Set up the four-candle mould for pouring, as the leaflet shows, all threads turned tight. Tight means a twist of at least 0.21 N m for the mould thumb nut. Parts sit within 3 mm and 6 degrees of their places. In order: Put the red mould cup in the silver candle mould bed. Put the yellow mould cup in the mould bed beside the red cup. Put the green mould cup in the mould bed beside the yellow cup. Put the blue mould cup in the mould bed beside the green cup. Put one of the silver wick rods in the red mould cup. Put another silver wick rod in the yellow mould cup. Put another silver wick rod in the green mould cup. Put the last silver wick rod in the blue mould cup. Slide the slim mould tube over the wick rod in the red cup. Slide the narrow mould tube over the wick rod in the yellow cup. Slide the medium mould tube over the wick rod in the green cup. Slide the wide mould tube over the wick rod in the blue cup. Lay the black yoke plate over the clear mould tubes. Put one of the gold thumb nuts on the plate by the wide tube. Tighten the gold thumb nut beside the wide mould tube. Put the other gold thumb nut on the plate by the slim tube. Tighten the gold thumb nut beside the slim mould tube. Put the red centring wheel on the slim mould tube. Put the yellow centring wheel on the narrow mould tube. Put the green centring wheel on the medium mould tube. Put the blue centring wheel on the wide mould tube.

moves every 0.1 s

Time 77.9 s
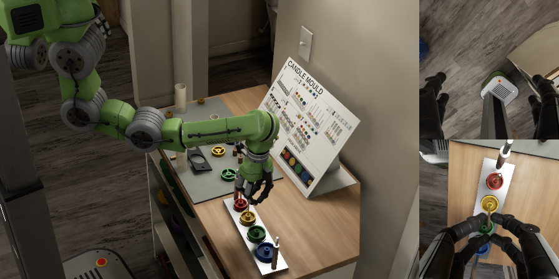C539 R531775526498600501583501556004t519490647i518510647m482509646r482493646e457723535 L384745720500600500595500468126t518574647i518426647m482426647r482574647e370709650

Rt500497500i500503500m500503500r500497500
Rt500494499i500506499m500507500r500492500
Ri500505499m500505500
hold
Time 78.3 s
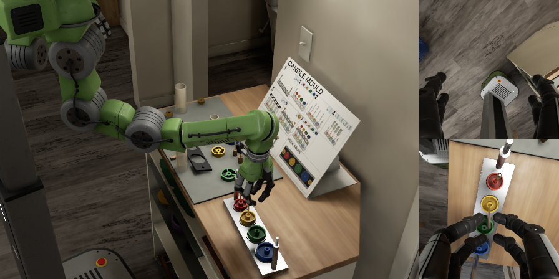C539 R531775526498600501583501556015t519484647i518515646m482515646r482487646e457723535 L384745720500600500595500468126t518574647i518426647m482426647r482574647e370709650

Ri500501500r500497500
R500490499501499500500
R500473498501497500500t500501500
R499461502500494500500
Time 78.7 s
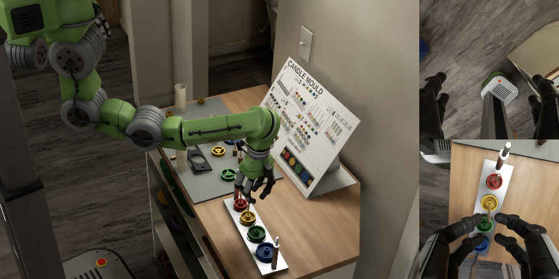C539 R532770525498600502582501557017t519484646i518516646m482516646r482484646e458721535 L384745720500600500595500468126t518574647i518426647m482426647r482574647e370709650

R497461509500489500500
R496469519500482500500
R495481529500475500500
R495491537501469500500
